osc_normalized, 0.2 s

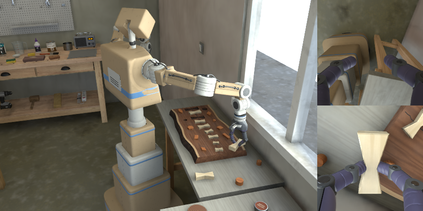R 306 -617 94, 0 -1 -100, -22 98 -1, 11, tips 0 -12 145, 0 15 146. L 301 400 167, 0 0 -100, 100 -4 0, 40, tips 0 29 146, 0 -28 146. Base. Camera -691 -1561 996, 43 78 -45, 87 -50 -4

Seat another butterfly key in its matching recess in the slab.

[0.047, 0.280, -0.002, 0.006, 0.005, -0.078, 0.99, 0.000, 0.000, 0.000, 0.000, 0.000, 0.000, 0.000, 0.000, 0.000, 0.000, 0.000, 0.000, 0.37, 0.000, 0.000, 0.000, 0.000, 0.000, 0.000, 0.000, 0.000, 0.000]
